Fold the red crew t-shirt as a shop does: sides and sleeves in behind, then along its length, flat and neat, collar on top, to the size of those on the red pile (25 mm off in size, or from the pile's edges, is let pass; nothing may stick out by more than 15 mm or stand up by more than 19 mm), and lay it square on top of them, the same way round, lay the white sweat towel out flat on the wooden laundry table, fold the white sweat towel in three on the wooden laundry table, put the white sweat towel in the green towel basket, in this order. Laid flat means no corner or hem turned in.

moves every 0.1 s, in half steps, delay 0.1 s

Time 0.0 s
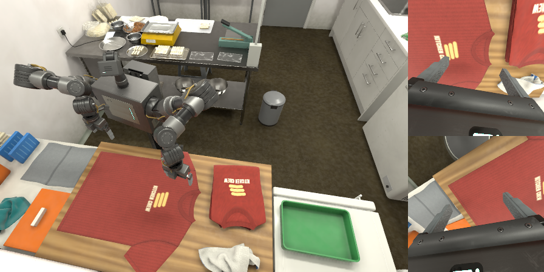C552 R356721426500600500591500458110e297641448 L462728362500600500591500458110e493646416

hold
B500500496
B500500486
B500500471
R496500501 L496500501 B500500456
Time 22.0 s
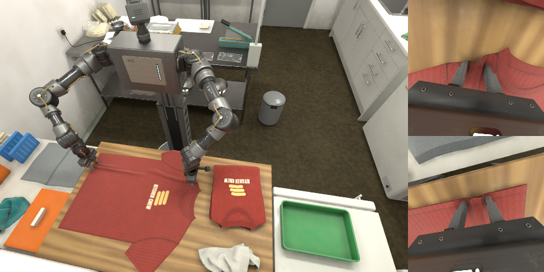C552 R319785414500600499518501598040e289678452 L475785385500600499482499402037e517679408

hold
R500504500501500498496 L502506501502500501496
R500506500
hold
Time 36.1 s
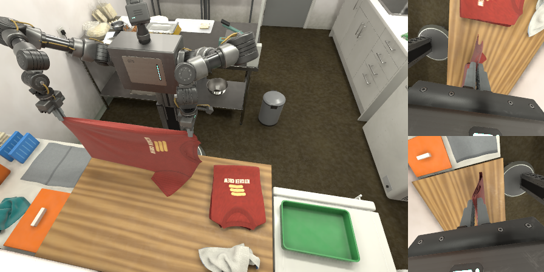C552 R321684424498600491518509598008e286606479 L478685396498600491481491402004e531606433

R504446529497500501500e512462543 L505446527497500501500e510476536
R508448531e507470539 L508448531e510476536
R508446531 L508448531
R506448530497500501500 L506448532498500499500
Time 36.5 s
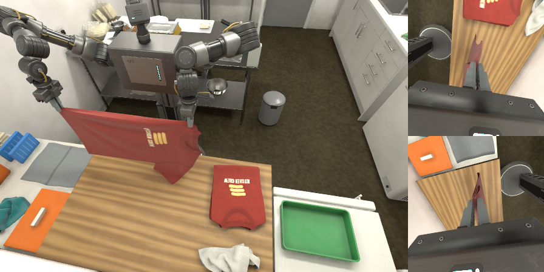C552 R322674430498599490518511598008e288599487 L479674401498599489482489402004e533601440

R504448531 L506448532
R505450534 L506448532497500501500
R507450534498500499500 L507450534497500501500e506472547
R507454532 L507454532e501466551
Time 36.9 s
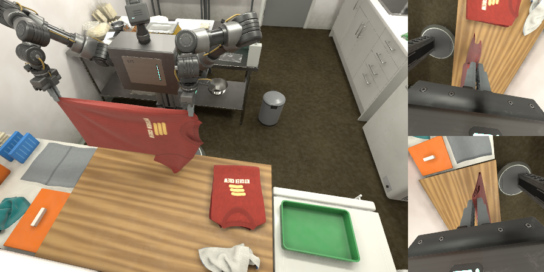C552 R323664436497599488518512598008e288595494 L480664408497599488482488403004e535596447

R507458528 L507458528498500499500e499470544
R504466523499500502500 L504464523e501482532
R502472518 L502472518
R502480513e509486522 L502480511
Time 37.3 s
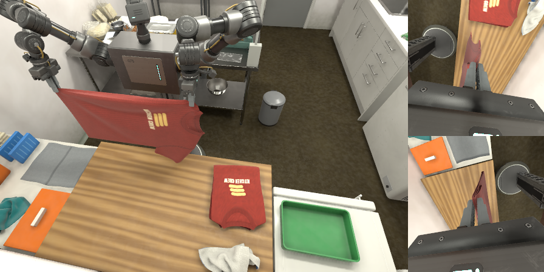C552 R324656442497599487518514597008e289592501 L481656413497599487481486403004e535591456

R501484509e510486520 L502486507
R502492505500500500500e508490513 L502492505498500499500
R501496503
hold
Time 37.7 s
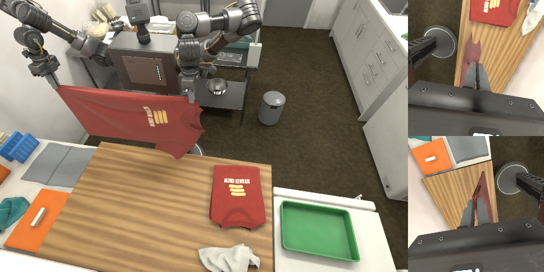C552 R325653443497599487518514597008e291590504 L481654415498599486481486403004e535590458

hold
hold
hold
hold
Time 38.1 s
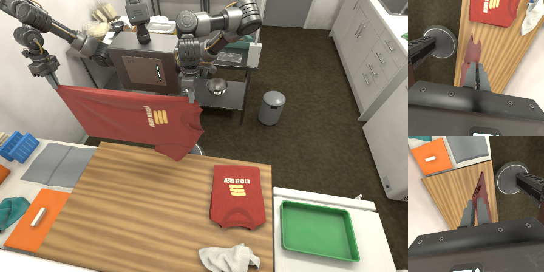C552 R324653443497599487518513597008e291590504 L481654415498599486481486403004e535590459

hold
hold
hold
hold
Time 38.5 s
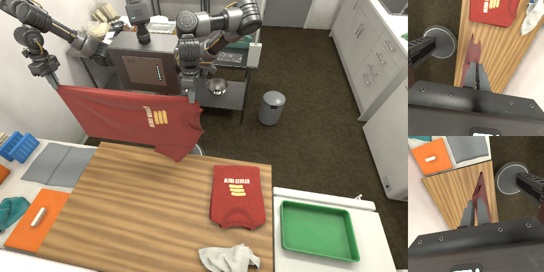C552 R325653443497599487518514597008e291590504 L481654415498599486481486403004e535590459

hold
hold
hold
hold
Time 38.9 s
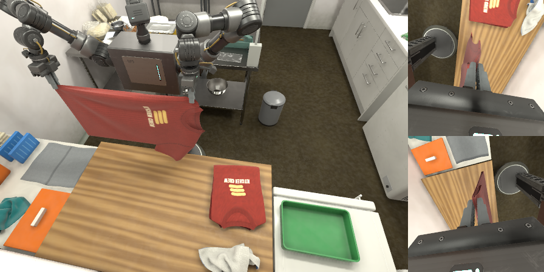C552 R324653443497599487518513597008e291590504 L481654415498599486481486403004e535590458

hold
hold
hold
hold
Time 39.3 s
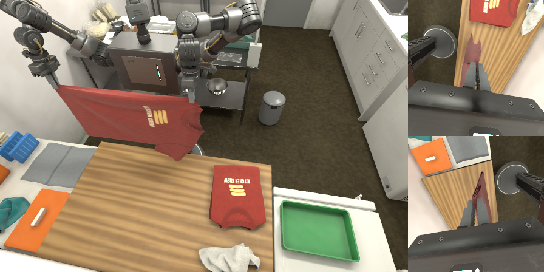C552 R324653443497599487518513597008e291590504 L481654415498599486481486403004e535590458

hold
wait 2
R499500508503500499500 L502498507504498501500
R498502516505500498500 L503498514506498500500
R502502524509500499500 L507500522511498500500
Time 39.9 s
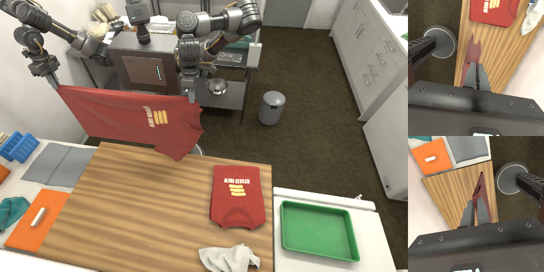C552 R324653444497599487518513598008e291590505 L481654415498599487482487403004e535590459

R504502531511500498500 L506500530514500497500
R507502539516500497500 L508502537516500497500
R508504543520500497500 L508506543518500496500
R508508548523500496500e512488509 L510510548521500495500
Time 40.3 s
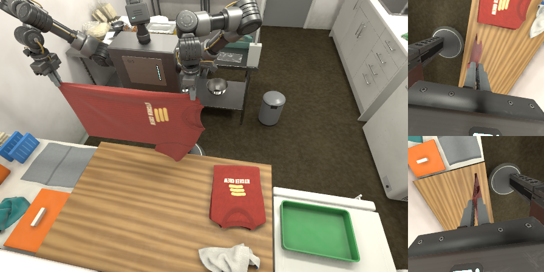C552 R325654449499600495518505598008e291590505 L482654420499600496482495402004e535590459

R510512548523500496500e514484514 L510512548523500496500
R509514546520500497500e509490510 L510514544523500496500
R507516541520500497500e503498499 L509516539520500497500
R504518529518500496500 L506518532518500496500
